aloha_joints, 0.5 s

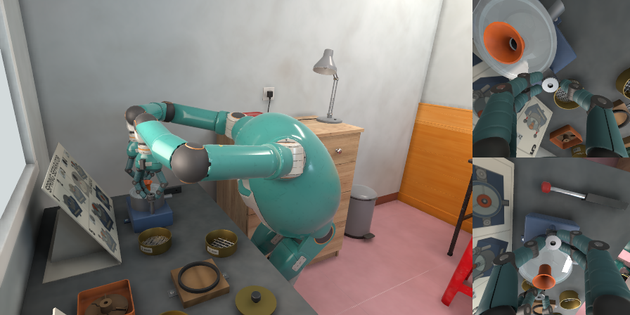R joints 119 56 -70 98 99 -96 -133, 513 -95 909, 0 0 -100, -92 -40 0, 17, tips 0 -17 144, 12 17 145, -12 19 146. L joints 121 51 -71 102 -80 95 -136, 485 55 909, 0 0 -100, -83 56 0, 28, tips 0 23 145, 12 -21 146, -12 -22 147. Torso joints 354. Base. Camera 500 985 1348, -30 -90 -33, -95 31 2
[2.113, 0.897, -1.232, 1.774, -1.392, 1.661, -2.378, 0.22, 0.000, 0.023, 0.145, 0.012, -0.021, 0.146, -0.012, -0.022, 0.147, 2.077, 0.971, -1.217, 1.718, 1.735, -1.681, -2.328, 0.14, 0.000, -0.017, 0.144, 0.012, 0.017, 0.145, -0.012, 0.019, 0.146, 0.354, 0.000, 0.000, 0.000]

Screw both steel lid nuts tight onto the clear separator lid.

[2.140, 0.902, -1.291, 1.773, -1.373, 1.620, -1.274, 0.25, 0.000, 0.024, 0.145, 0.012, -0.023, 0.146, -0.012, -0.023, 0.147, 2.108, 0.985, -1.284, 1.722, 1.760, -1.633, -1.227, 0.02, 0.000, -0.001, 0.137, 0.012, 0.005, 0.141, -0.012, 0.005, 0.141, 0.359, 0.000, 0.000, 0.000]
